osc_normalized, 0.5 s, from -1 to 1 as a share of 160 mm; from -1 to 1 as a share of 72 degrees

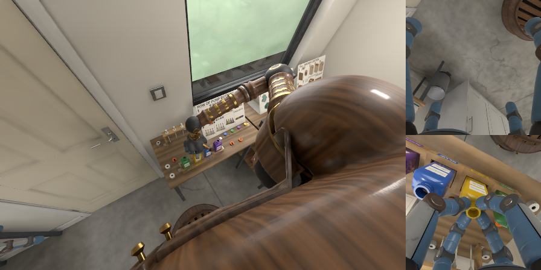R 453 -240 947, 0 -1 -100, 42 91 -1, 18, tips 0 -19 179, 20 -1 179, 1 19 179, -18 0 178. L 366 515 1194, 0 0 -100, 0 -100 0, 195, tips 0 110 179, 110 0 179, 0 -110 179, -110 0 179. Base. Head -35 55. Camera 94 -40 1732, 47 -33 -82, -57 -82 0

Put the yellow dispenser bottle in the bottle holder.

[0.001, 0.001, 0.001, 0.005, -0.003, 0.007, 0.78, 0.000, -0.064, 0.026, 0.086, -0.002, 0.037, -0.008, 0.090, 0.040, -0.075, 0.000, 0.036, 0.000, 0.000, 0.000, 0.000, 0.000, 0.000, -1.00, 0.000, 0.000, 0.000, 0.000, 0.000, 0.000, 0.000, 0.000, 0.000, 0.000, 0.000, 0.000, 0.000, 0.000, 0.000, 0.000, 0.000]
